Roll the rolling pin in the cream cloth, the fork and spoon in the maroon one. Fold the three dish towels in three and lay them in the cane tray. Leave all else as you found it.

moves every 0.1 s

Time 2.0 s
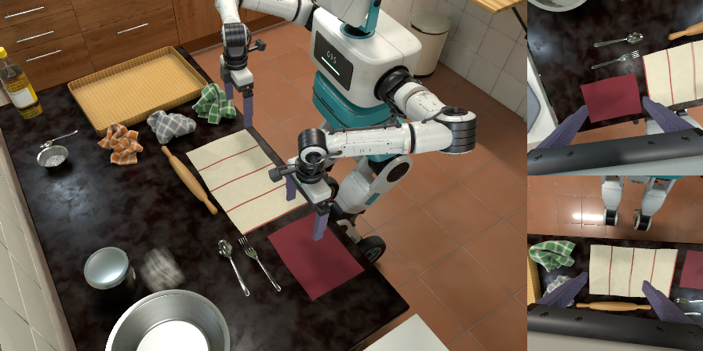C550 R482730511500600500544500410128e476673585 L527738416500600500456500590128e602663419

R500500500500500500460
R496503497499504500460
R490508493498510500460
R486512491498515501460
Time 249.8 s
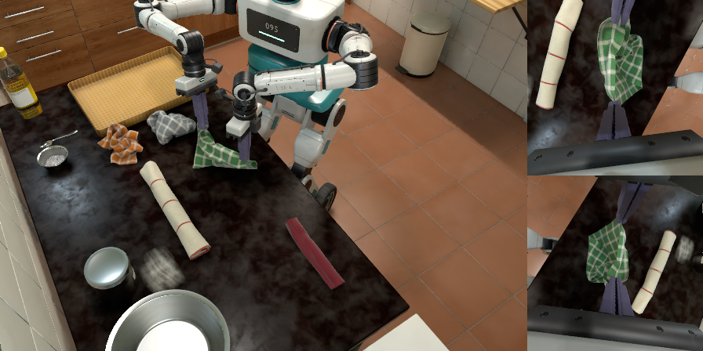C550 R454741506506596471436482425002e408690585 L486748479496600497549505587002e563672484

R505476517501509498500 L498468506498514502500
R506476516501509498500 L498469507498514502500e505486505
R505476515502509498500 L497469506498515502500e504486506
R504475513502508498500 L497469505498513502500
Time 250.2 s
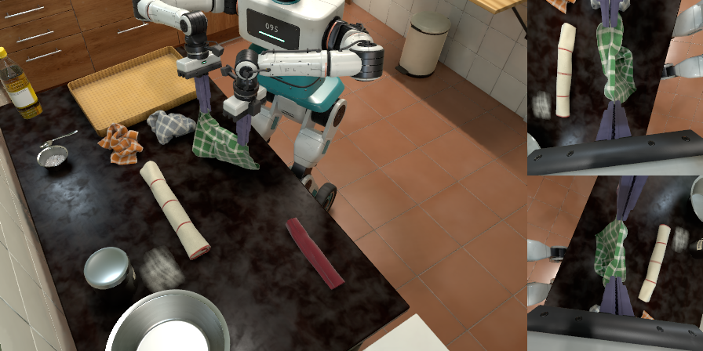C550 R457730513506596472426485434002e407685588 L485734482492600495566509574002e566667486

R504474512502507499500 L497469504497510502500
R504474512502506499500 L498468504497509502500
R503473511502506499500 L498468504498508502500
R503472510501505500500 L497469504498507501500e500487507
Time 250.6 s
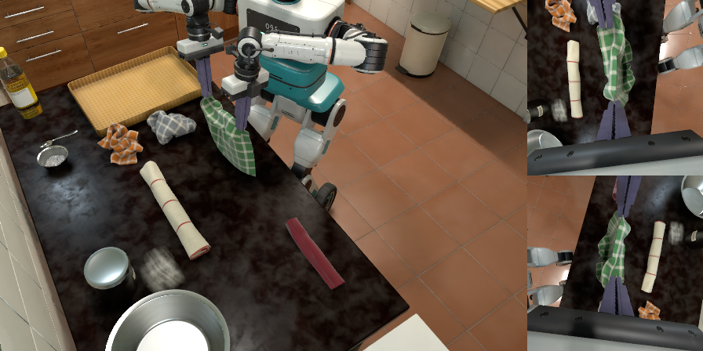C550 R458718518504596474420488441002e408678589 L485720484488599492575514565002e567663488

R503472509501505500500 L497469504497507501500e499486508
R503471509501505499500 L497468505497508502500e500488507
R503470509501505499500 L497469504498508502500e500489506
R503469508501505500500e508478503 L497469504498507502500
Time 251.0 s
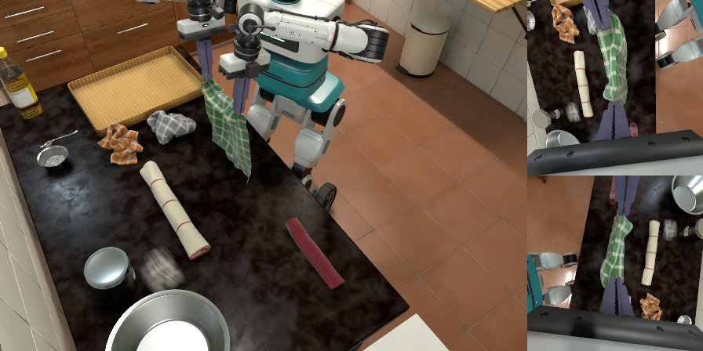C550 R460705522503597475416489447002e411671589 L483706486484598490582519555002e567657491

R502470507501504500500e509473507 L498471504498506502500
R501482505501502500500e507481506 L499482502498504501500
R500494501 L499494501
hold
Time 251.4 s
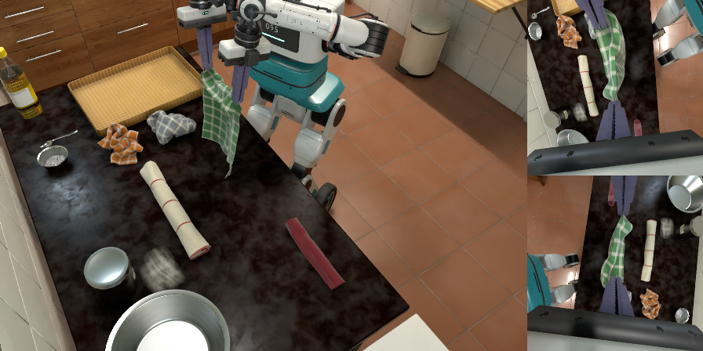C550 R460698523502597476414489449002e413663591 L483699487482598489584521551002e567654493

R500500500
hold
hold
hold
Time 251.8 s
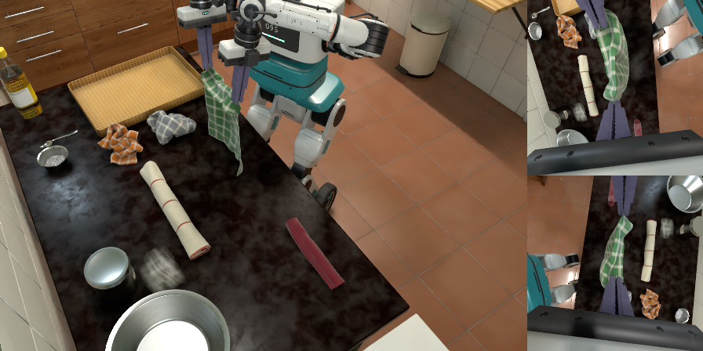C550 R460698523502597476415489449002e413663591 L483699487482598489584521551002e567654493

hold
R500500500500501500500
hold
hold
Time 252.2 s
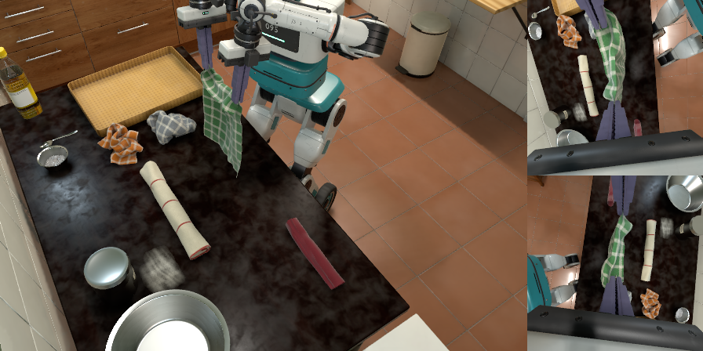C550 R460698523502597476414489450002e413663591 L483699487482598489584521551002e567654493

hold
hold
hold
hold
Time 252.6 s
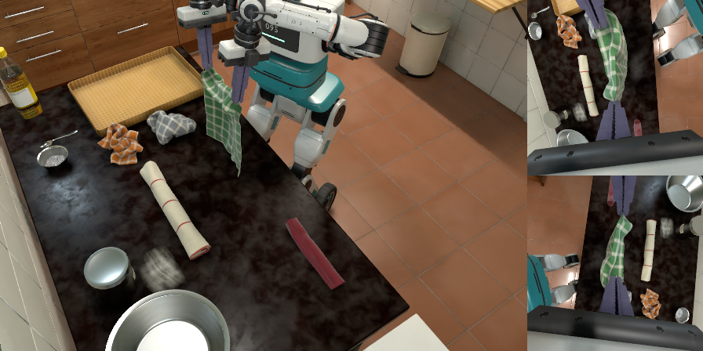C550 R460698523502597476414489450002e413663591 L483699487482598489584521551002e567654493

hold
hold
hold
hold
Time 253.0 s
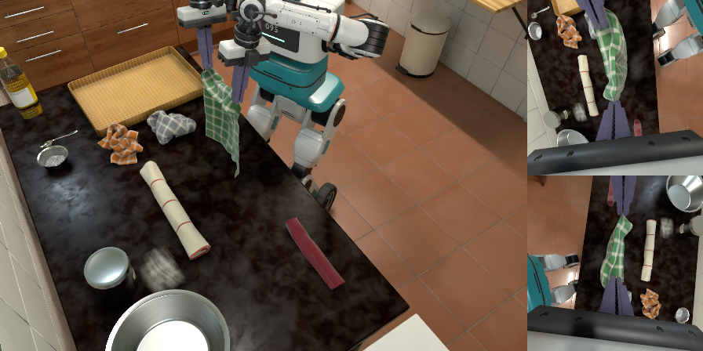C550 R460698523502597476414489450002e413663591 L483699487482598489584521551002e567654493

hold
hold
hold
hold
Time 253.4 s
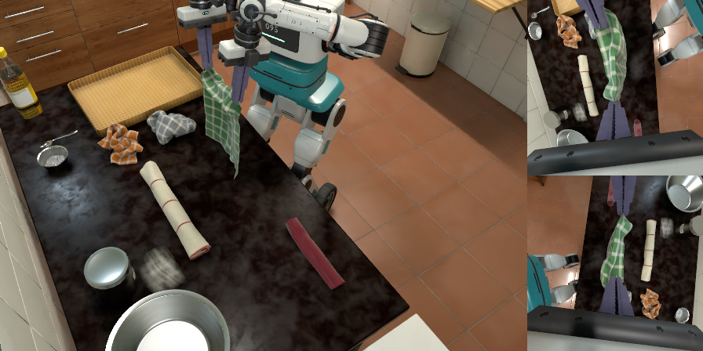C550 R460698523502597476414489450002e413663591 L483699487482598489584521551002e567654493

hold
hold
hold
hold
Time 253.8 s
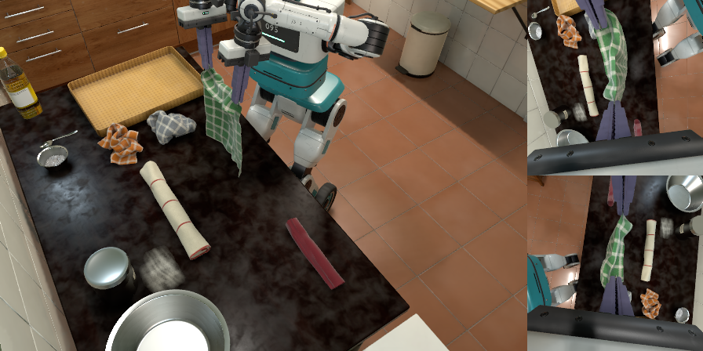C550 R460698523502597476414489450002e413663591 L483699487482598489584521551002e567654493

R488500497499501503500 L490499492499500502500
R475500495497502507500 L480498485498500504500
R470500493497502508500 L476498482497500504500
R471500493497502508500 L476498483497501505500
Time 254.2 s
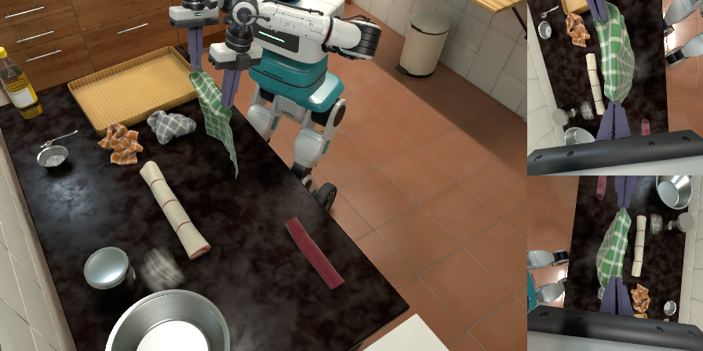C550 R450698521493596472415480452002e412663593 L474698481478597486583526550002e562655493

R472500492497502508500 L477498483497500505500
R473500490497502509500 L477499483497500505500e488501502
R473500489497502509500 L476500484497500505500
R474500488496502508500 L476500484496500505500
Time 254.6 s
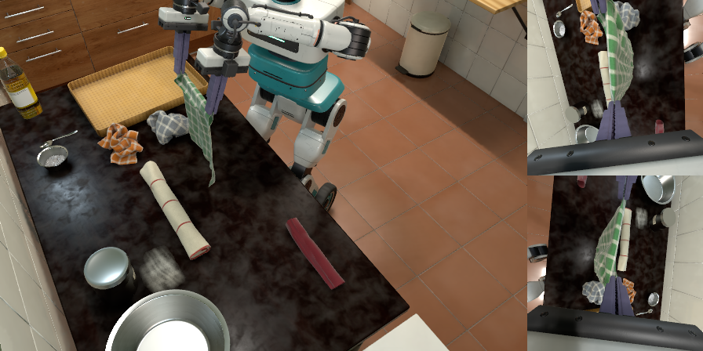C550 R440698517482593469416469455002e411664595 L465698474472595483581533549002e556656493

R472502485496502506500 L474502483496500506500
R472504483497502506500 L472504483496500506500
R474506483497501506500 L474506483496500506500
R478508485496501506500 L477508486496500506500e491505499
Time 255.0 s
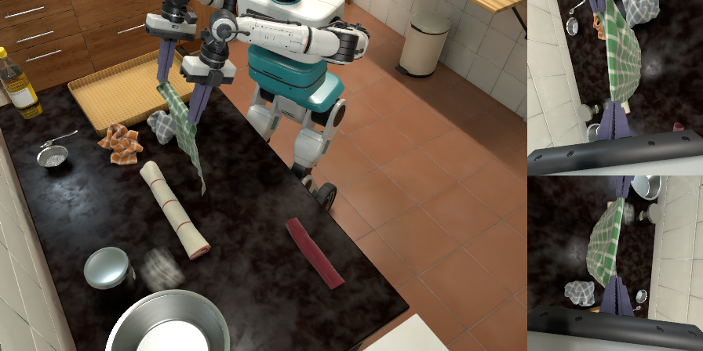C550 R426700510471589465419458459002e410665595 L452700466463590478577543547002e549660493

R485512490496501504500 L484511490497500505500
R491516495498500503500 L491516495498500503500
R495522497 L496523497
R499527499 L499527499
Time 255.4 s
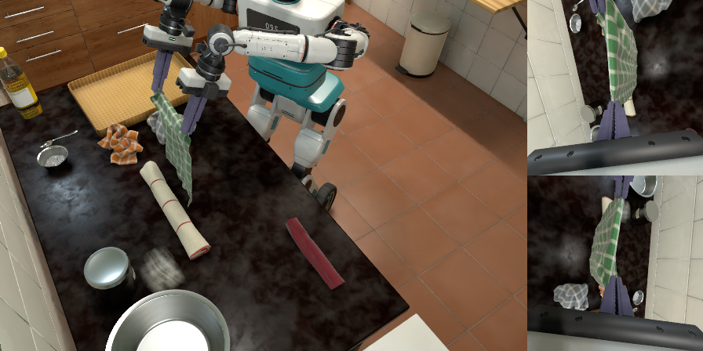C550 R423707507468587463420454461002e408669595 L449707464460588476576547545002e548663492

R503527502500500499500 L504527501501500500500
R508524505501500498500 L508524505501500499500e508505495
R513522508502500498500 L513521509502500498500e511502496
R517521511502500497500 L517520511502500497500
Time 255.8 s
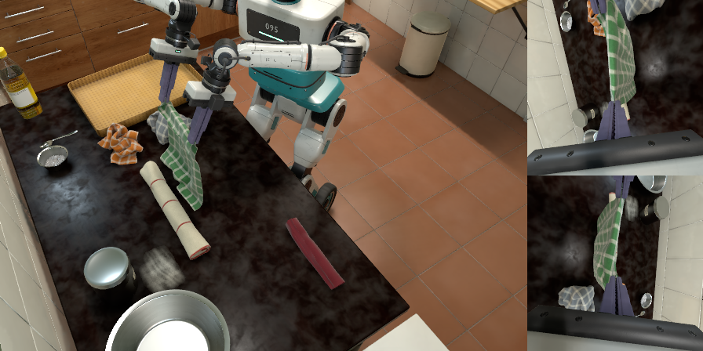C550 R427719510470588464419457460002e406674596 L453719467462590477577545546002e552666489

R518520511502499497500 L519520511502500497500
R518520511502499497500e498504501 L518520511502500497500
R517520511 L517520510502500497500
R517519511502500498500 L517519510501500497500
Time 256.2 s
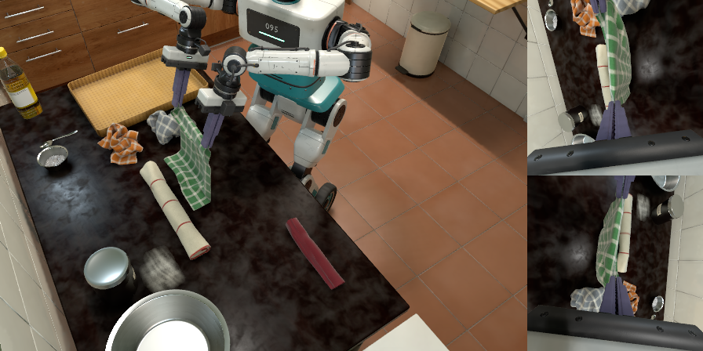C550 R435728515474590465418460458002e405676596 L461728472466592479578540548002e558668486

R517518511502500497500 L518518511501500497500
R518518511502499497500 L518518512502500497500
R518518512502499497500 L518519511502500497500
R518518511502500497500 L518519511502500497500e511502498
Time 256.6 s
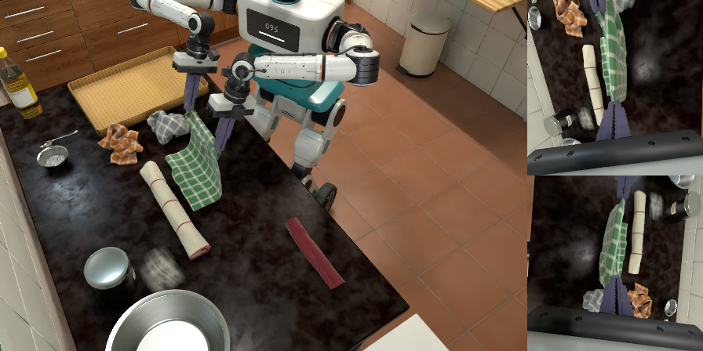C550 R443736520478592468417465457002e405679595 L469736476470593481580536548002e564670485

R518518511502500497500 L518518511502500497500e511501499
R518518511502499497500 L518517512502500497500e510503498
R518519511502499497500 L518518511502500497500e510506497
R518519511502499497500 L518519511502500497500e509505498
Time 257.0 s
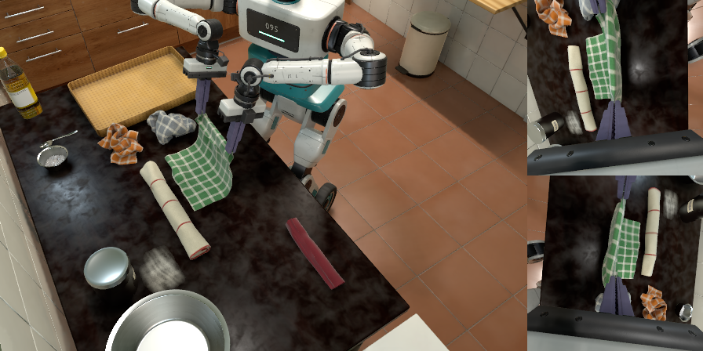C550 R451744524482594470416470455002e405682593 L477744481473595484581531549002e568671484

R518518511502499497500 L518519511502500497500e508503499
R518518512502500497500 L517518511502500497500e508505498
R517519512502500497500 L517518511502500496500e506505498
R517519511502499496500 L518519511503500496500
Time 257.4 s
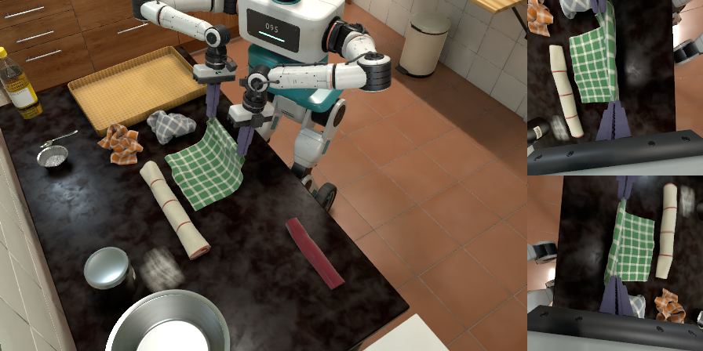C550 R458753529487595473415475454002e405686591 L485752486478597486583526550002e572673483

R518519510502499496500 L518519510503500496500
R518519510503499496500 L518519510502500496500
R517519511503499497500 L517519511502500496500
R516520511502499497500 L516519511502500496500
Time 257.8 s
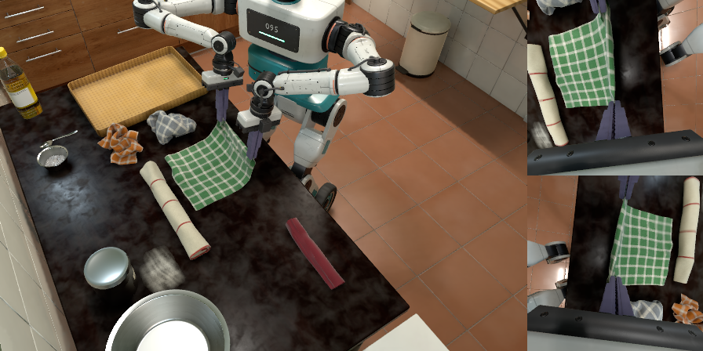C550 R465760533492597476415480452002e406691588 L491760490483598489584520551002e575676482

R516520510502499496500 L516520510503500496500
R516520510502499496500 L517521510503500496500
R516520510503499496500e502510495 L516521510503500496500e501504499
R516521510503499495500 L516521510503500496500e500505499
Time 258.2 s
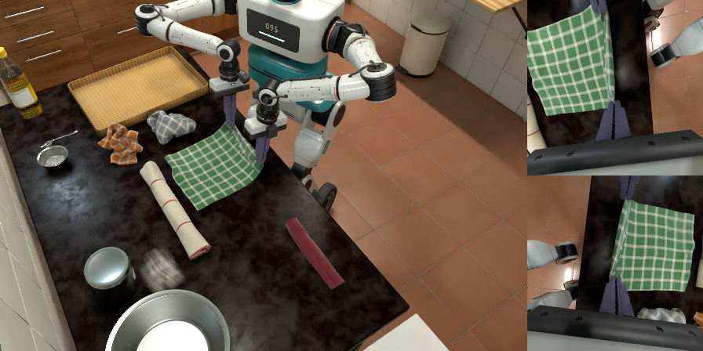C550 R473770538498598479414488450002e407696585 L499770495489599494585512552002e576679481

R515522510503499495500 L515521510503500495500
R514520509502499496500 L514520509502500496500
R509512506501500497500 L509512505501501497500
hold
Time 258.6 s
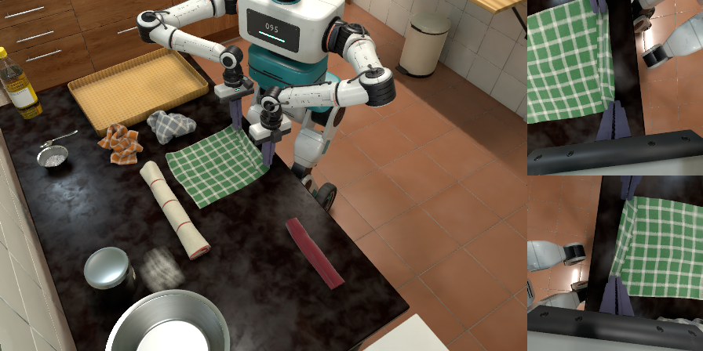C550 R478777541503598481414493449002e408702584 L504777498494600496585507551002e576682481

L500500500
hold
hold
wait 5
R499499500501500500500 L500498499
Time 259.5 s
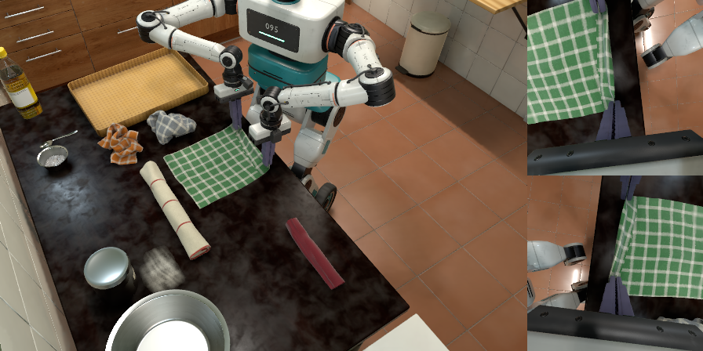C550 R478777541504598482414494449002e408702585 L504777498494600496586507551002e575682481

R499497501 L501496498501499500500
R498495502501499499500 L501495498501499499500
R498495503 L501495497501500499500
R498495502501500498500 L500495497501500498500
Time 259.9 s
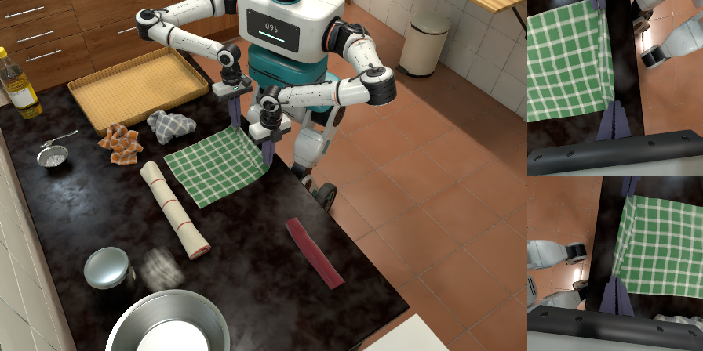C550 R477775542505598482414495448002e407701586 L504775497495600498585505552002e576682481

R498496502 L501495497
R497496503502500499500 L501495497
R498495503 L501495497501500499500
R498495503501500499500 L502495496501500498500
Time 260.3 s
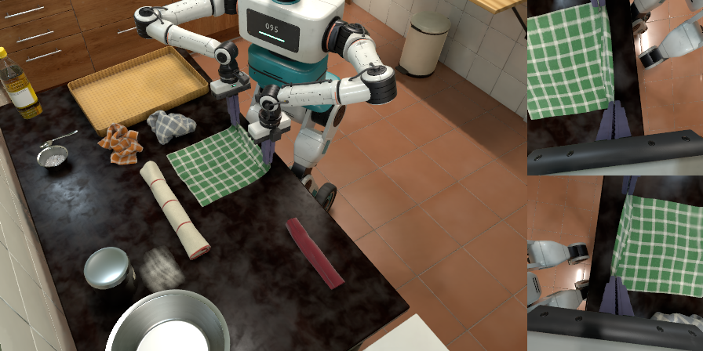C550 R477772542507598483414497449002e406700588 L504772496497600500586503552002e576681481

R497496504502499499500 L502496496
R500500500500500500500 L500500500500500500500
R500503501501500501500 L501502499499500500500
L501502498499500499500
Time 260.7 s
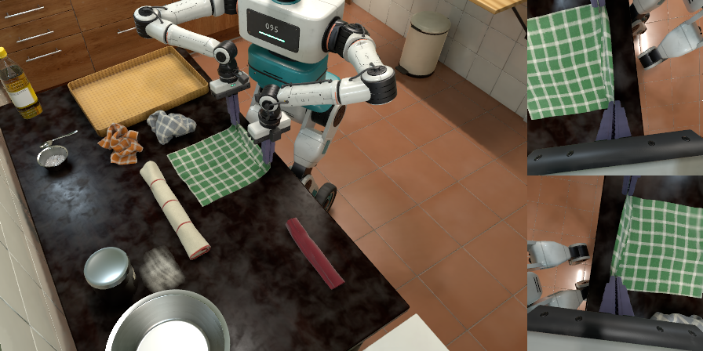C550 R477772542508598483415498448002e405700589 L505772496497600500586502552002e576681481

R499501502501500500500
hold
hold
R500501503501500501500 L503501499
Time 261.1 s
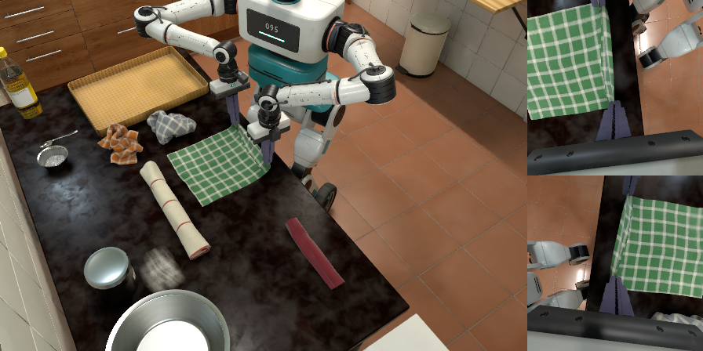C550 R477772542508598483414498448002e405700589 L504772496498600500586502552002e576681481

R507504507502500502500 L509504503498499500500
R515507510503500504500 L516506508497499500500
R518508512503500504500 L519507510497500501500
R519508513502501504500 L520508511498500501500
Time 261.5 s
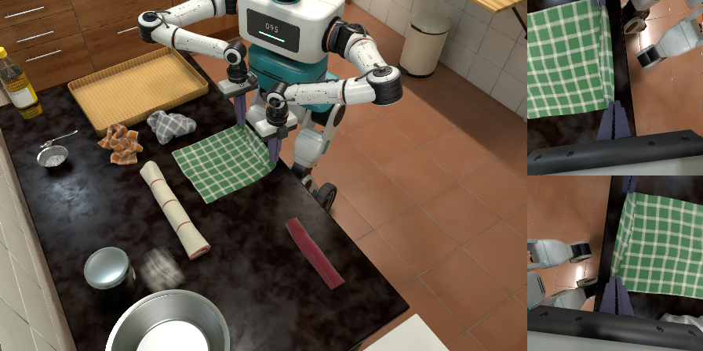C550 R483775546504599486414496449002e409701582 L511775500496600497585505552002e580682481

R519509513501501503500 L519509511499500501500
R519509512500500502500 L519509511499500501500
R518509512499500502500 L519509511498500501500
R518509513499500502500 L520509511498500501500e515503503
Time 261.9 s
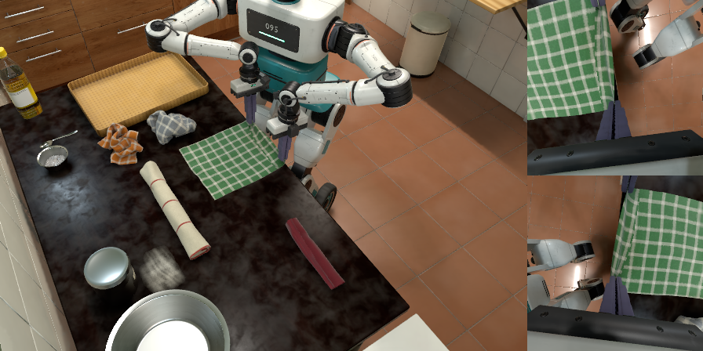C550 R491778551500599484414492449002e416703573 L519778505494600495585508552002e587684482

R518510514500500502500 L520510511499500501500e517504503
R515508511 L518509510499500502500e516506504
R508504507500500501500 L511505506
L505502502
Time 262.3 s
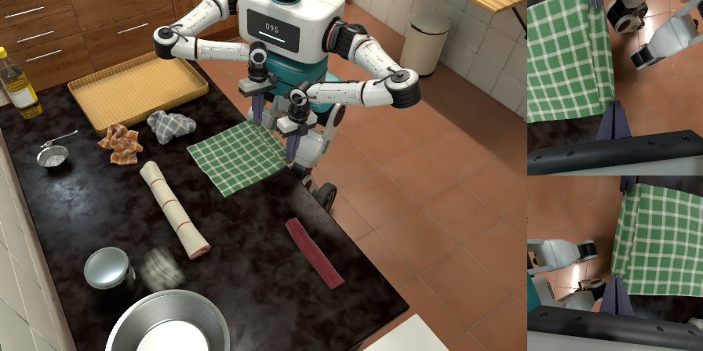C550 R496781554498599483414490450002e423706568 L525781509491599494585511552002e594686483

hold
hold
R500501502501500500528 L500500499500499499527
L500500499
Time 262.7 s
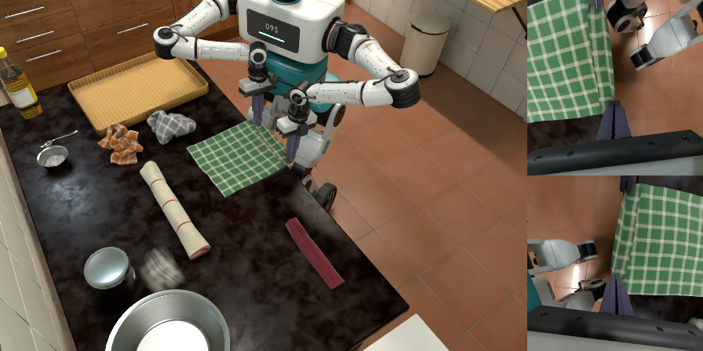C550 R496781554499599484414490450004e423706568 L525781509492599494585510552003e594686483

L501500499499500500500
hold
hold
hold
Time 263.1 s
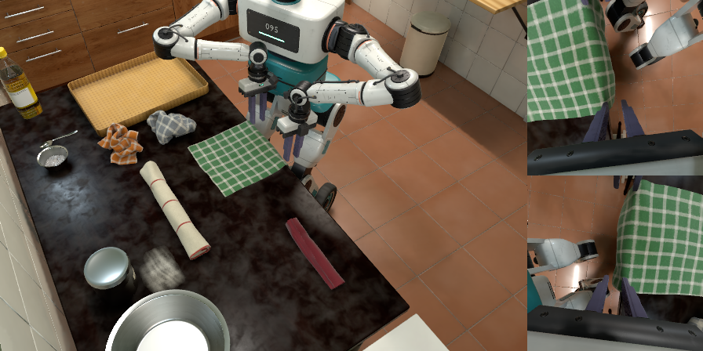C550 R496781554498599484414490450030e423706568 L525781508492599493585511552029e594686483

hold
hold
hold
hold
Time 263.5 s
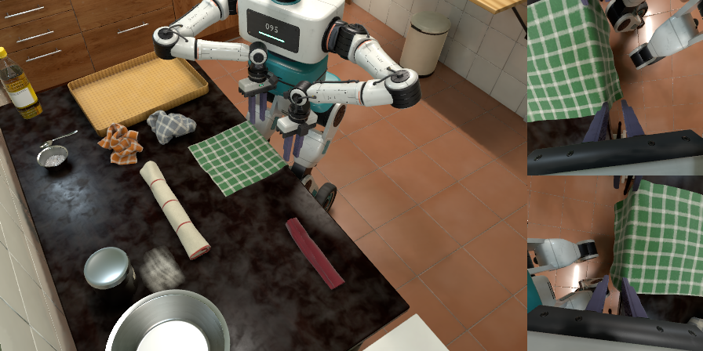C550 R496781554498599484414490450030e423706568 L525781508492599493585511552029e594686483

hold
hold
hold
hold
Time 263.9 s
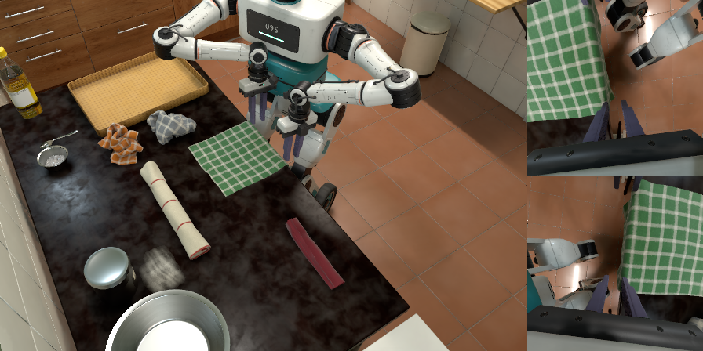C550 R496781554498599484414490450030e423706568 L525781508492599493585511552029e594686483

hold
hold
hold
hold
